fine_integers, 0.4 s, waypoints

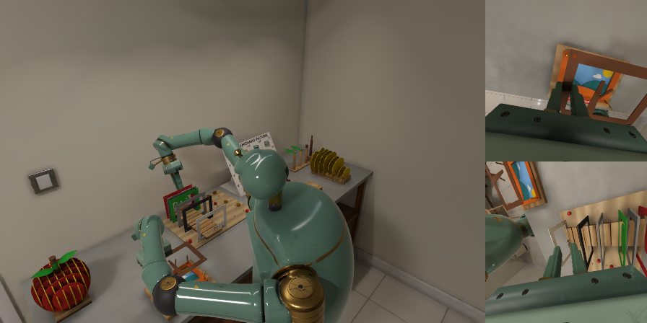R 417 -518 259, -27 36 -89, 52 -73 -45, 18. L 482 -126 137, 2 -5 -100, -80 -60 1, 17. Base. Camera 258 685 952, -10 -89 -44, -99 13 -2
41726,-51818,25921,-25635,-8319,2126,1843,48172,-12554,13694,27763,-13960,598,1691,0,0,0

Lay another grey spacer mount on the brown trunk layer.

42338,-60979,23847,-28362,-9448,785,1843,48789,-11664,9819,28054,-14123,6,0,-1,0,0
